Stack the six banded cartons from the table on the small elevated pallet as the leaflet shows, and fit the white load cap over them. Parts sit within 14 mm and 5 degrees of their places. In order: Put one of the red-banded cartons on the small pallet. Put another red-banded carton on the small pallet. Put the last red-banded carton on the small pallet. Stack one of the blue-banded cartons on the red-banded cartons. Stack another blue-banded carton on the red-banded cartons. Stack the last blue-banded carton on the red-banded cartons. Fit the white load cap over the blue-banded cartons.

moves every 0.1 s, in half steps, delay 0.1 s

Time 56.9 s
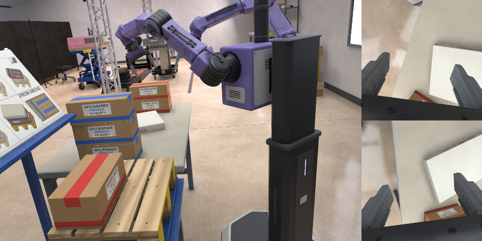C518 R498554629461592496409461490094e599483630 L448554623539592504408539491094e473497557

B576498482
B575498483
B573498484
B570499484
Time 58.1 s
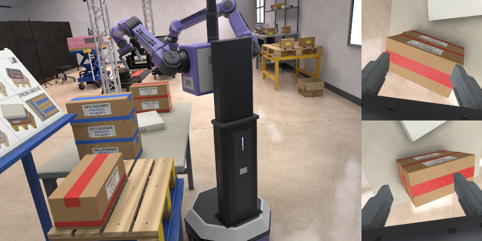C518 R469554712461592501408461503094e570483697 L419554714539592498408539504094e435497643

B536499492
B531499494
B525499495
B519500497
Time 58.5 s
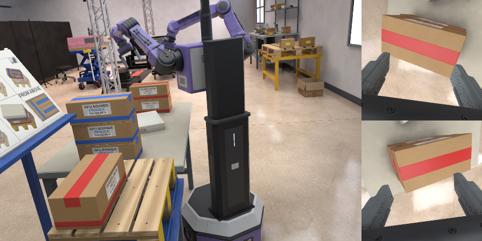C518 R466554727461592502408461505094e566483708 L415554730539592497408539506094e430497657

B513500498
B508500498
hold
hold
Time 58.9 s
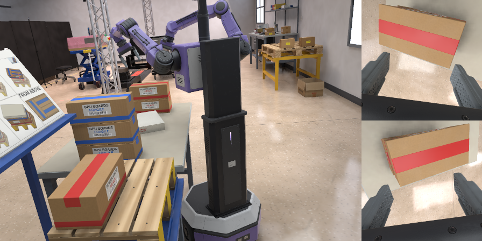C518 R464554732461592502408461505094e565483712 L413554735539592497408539507094e429497661

hold
R493512496 L493510496 B500500500
R484528495 L484528495
R482558495 L482560495
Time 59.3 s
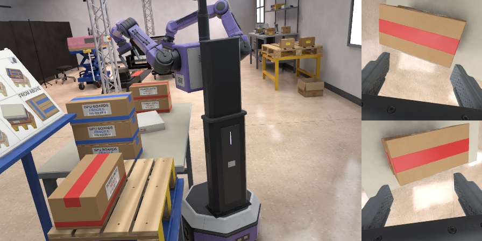C518 R464555731461592502408461505094e564484712 L413555735538592497408539507094e428497661

R486584496 L486588496
R494604498 L492606497
R498610499 L498608499
R501592498 L500592500
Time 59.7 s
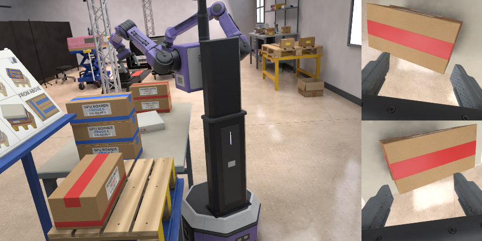C518 R461568731461592502408461505094e558487713 L411568734539592497408539507094e426501662

R503568499 L500566500
R501538498 L500538500
hold
hold
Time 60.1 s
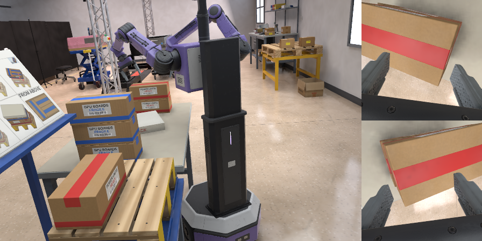C518 R461578731461592502408461505094e556489714 L411579734539592497408539507094e425503663

hold
hold
hold
R499504502 L502504501
R499512502 L503512499
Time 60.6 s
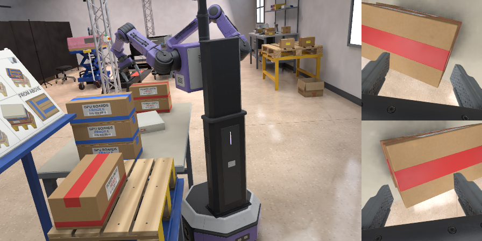C518 R461579731461592502408461505094e556489714 L411579734539592497408539507094e425503663

R497526501e491512511 L504526501
R496538499 L504538501
R493550500 L507550500
R490556501 L510556499
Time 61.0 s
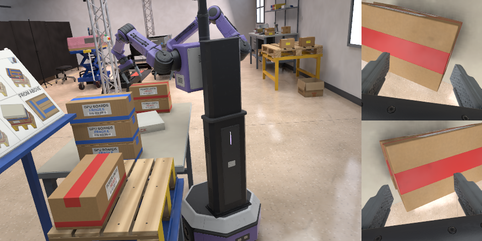C518 R461584731461592502408461506094e553491716 L412584734539592497408539507094e424505664

R490554501 L511554498
R490544501 L510544499
R492530502 L510530499
R489516502 L510516499
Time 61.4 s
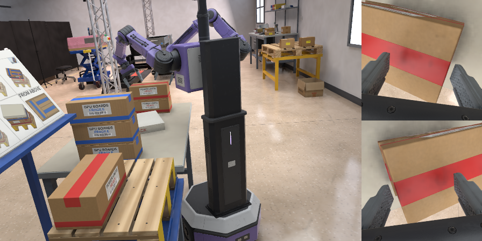C518 R459592731461592502408461505094e549494717 L413592734539592497408539507094e424507666

R483506501 L517508499
R477502502 L523502498
R476500501 L526500498
R474498500 L528500497
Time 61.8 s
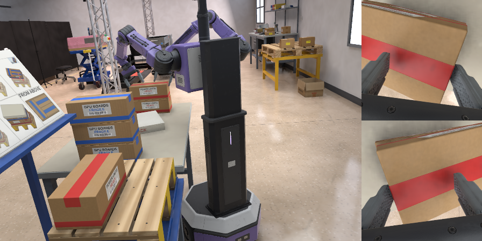C518 R458593731463593502407463506094e547496716 L415593734537593498407537506094e424506665

R474498500
hold
hold
hold
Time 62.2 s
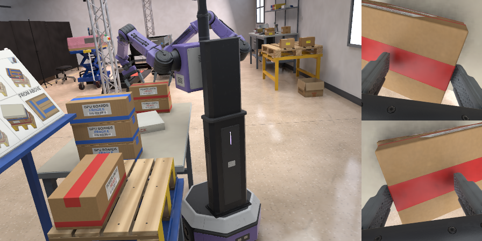C518 R457593731467594502406467506094e546497716 L415593734534594498406534506094e425505665

R476484501 L527486499
R476468501 L527470499498500489500
R476438501 L527440499
R476404501 L529410500
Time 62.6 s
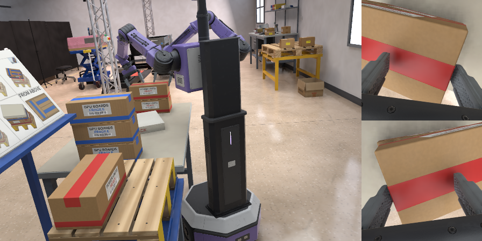C518 R457592731467594501406467505094e546496716 L414591734535594497406535505094e425503664

R479372498e539464492 L532380499
R479352498e543464490 L532362499
R479340498e542464487 L531350501
R478338500e537468484 L529348500
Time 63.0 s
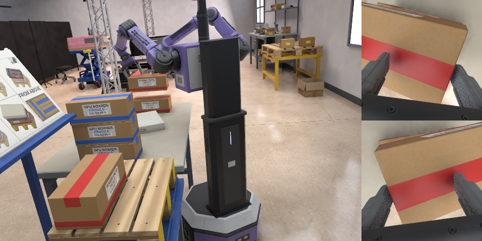C518 R457573731467594502406467505094e552490714 L415572734534594497406534505094e428497661

R477336499e531472482 L529346500
R478338497e525476483 L529348500
R479348498e518480483 L531356501
R481362497e512486486 L531372501
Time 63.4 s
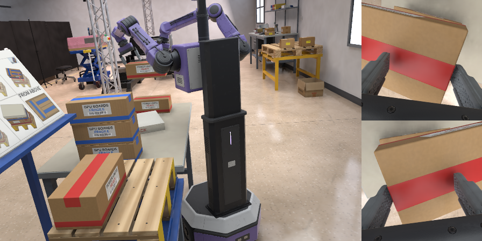C518 R457550732467594502406467505094e556486711 L414549734534594496406534504094e431494659

R479392498e507490490 L531400501
R479420498e504494493 L531426501
R479448498e502496497 L531454501
Re503498499
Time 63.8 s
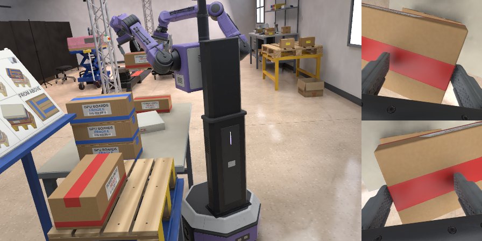C518 R457538732467594502406467504094e557485709 L414537734534594496406534504094e433493660

hold
R482482495500504514500
R482484495
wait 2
B499500501
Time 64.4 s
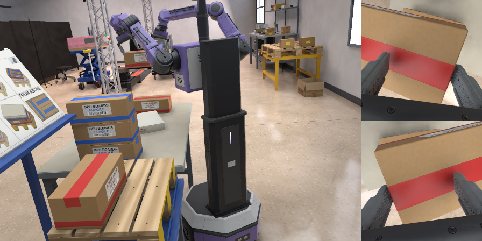C518 R457537732467594502406467505094e557485709 L414536734534594497406534504094e433493660

B495500504
B489500509
B482500514
B476500519
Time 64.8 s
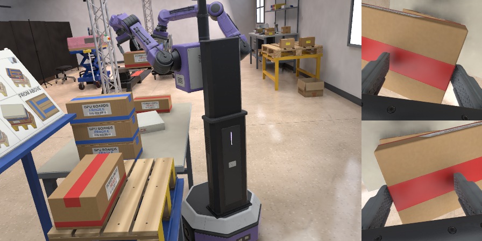C518 R456537729467594501406467503094e557485706 L413537730534594497406534503094e434493654

B471499524
R483482489 L534488496 B465499529
B459499531
B454499534
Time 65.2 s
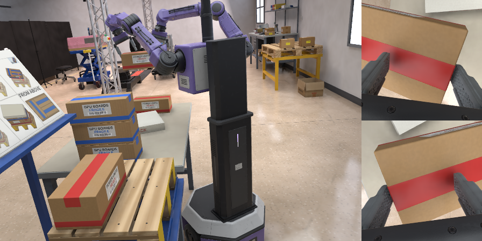C518 R455537710467594499406467496094e558485695 L412537708534594500406534496094e439493633

B450498540
R483482489 L534486499 B445498545
R482482488 B441497547
L532488502 B437497550
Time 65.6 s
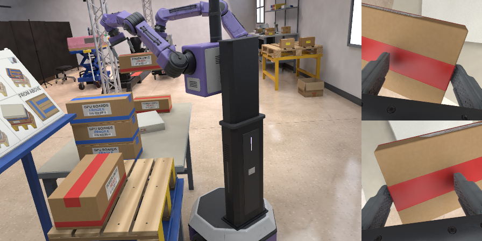C518 R457537681467594495407467485094e560485677 L415537674534594504407534485094e451493601

R486482488496502514500 B434497552
B431497553
R488482490 B429496557
B427496559
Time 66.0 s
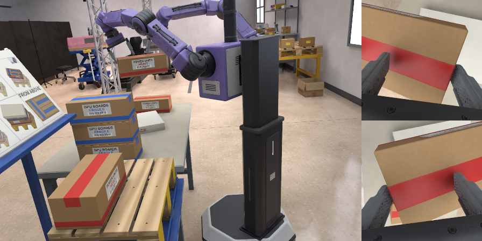C518 R464537643468594490410467471094e567485655 L424537629533594509411534470094e471493562

B425496559
B424496559
B423495561
B424495561
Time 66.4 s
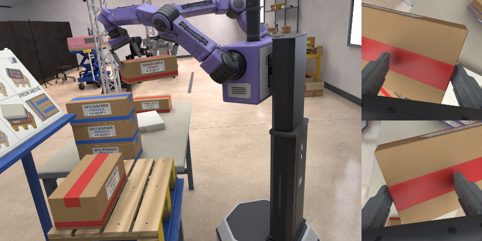C518 R479537602471594484417467455094e578485632 L442537582531594515417534455094e501493524

B424495559
B425496557
B426496556
B429496556
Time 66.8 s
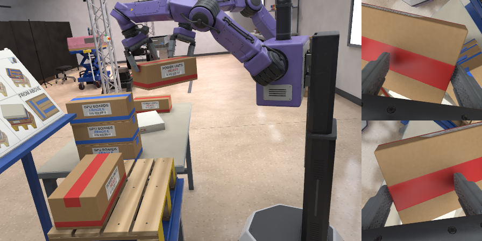C518 R502537565474594480426467441094e594485612 L468537538528594520427534441094e536493492

B431496555
R490484486 B434496551
B438497548
B442497545
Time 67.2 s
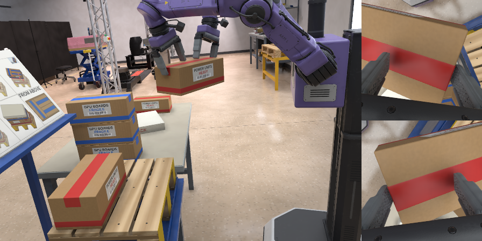C518 R527537535477594476437467430094e610485597 L499536503524594524437534430094e572493469

B445497543
B449497540
B455498534
B460498529
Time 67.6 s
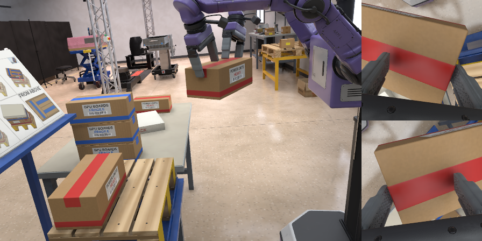C518 R551537515481594473446467423094e624485587 L527536480521594527446534423094e602493456

L512492532 B465498525
R489486488 L511492534 B471499521
B477499514
L511492534 B483499510
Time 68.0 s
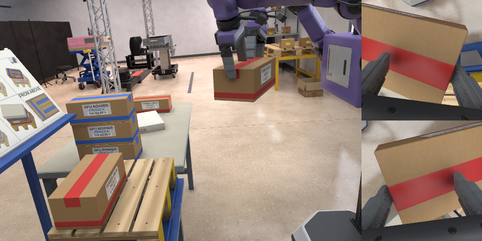C518 R566537504483594471452467419094e633485582 L545536467519594529453534419094e620493449

B489499507
R491486485 B495499503
hold
hold
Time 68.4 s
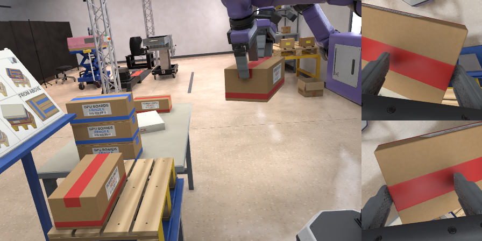C518 R571537502483594471453467418094e636485582 L550536465518594529454534418094e624493449

hold
hold
hold
hold
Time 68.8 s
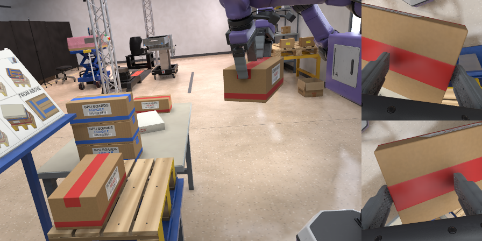C518 R570537502483594471453467418094e635485582 L549537465518594529454534418094e624493449

L513490530
hold
hold
hold
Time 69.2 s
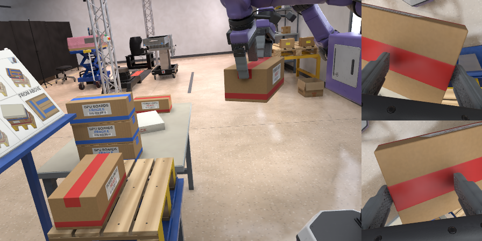C518 R570537502483594471454467418094e635485582 L549537465518594529454534418094e624493448

R496484492488500507500 L517490535511502498500 B500500500
R493484503487496506500 L516490544511498498500
R487484527487490506500 L519490563511490498500
R482484548487484506500 L522488579511484498500
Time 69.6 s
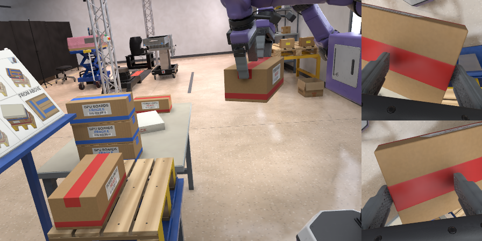C518 R570537503484594471455466417094e635485584 L550537466518594529455534417094e625492449

R479484572487476506500 L525488600511476498500
R476484587488472504500 L528488614513472499500
R473484595488468504500 L528488624513468499500
R472486597488466504500e478528588 L529486627511468498500
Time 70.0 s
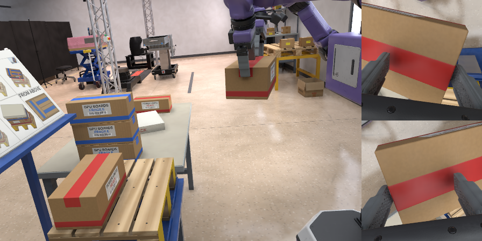C518 R567537517488594468467466412094e633486596 L552537477513594532467535412094e630487452

R473488595489466502500e477534586 L529486630510466499500
R472488594489466502500 L529486630510466499500
R474486593489464502500 L528488631512466500500
R477486590489464502500 L528488631512466500500
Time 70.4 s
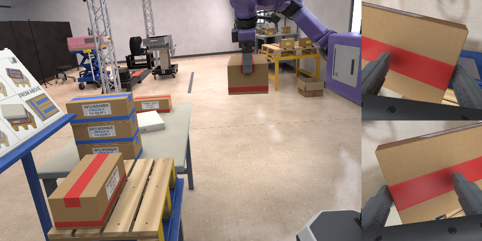C518 R561537535495594466485465407094e630491608 L555537493506594534485535407094e635482460

R478488588489464502500 L527488633512466500500
R477488586489464502500 L527486633511466502500
R478488584490464501500 L526486635511464502500
R479488582490464501500 L524486634511466502500
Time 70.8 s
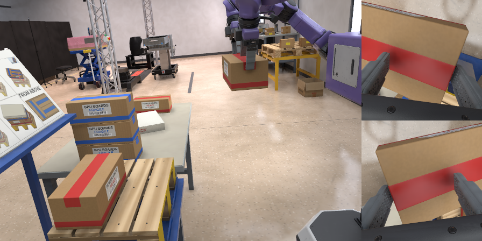C518 R556537553502594465503465406094e627496615 L558537510499594535503535406094e640478469

R483488573490468501500e480536523 L523486625511468502500
R488488559488470500500 L519486613511472502500
R492488538488478500500 L516486592511478502500
R498488518488484500500 L511486570511484502500
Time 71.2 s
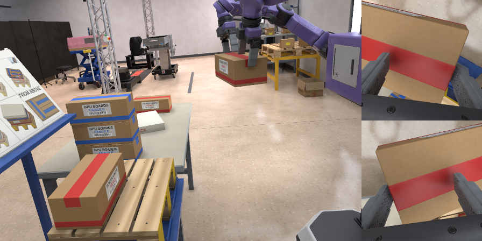C518 R552537568508594466519465408094e624501618 L561537526493594534519534408094e644478479

R504486498490490501500 L507486548
hold
L503484524
hold
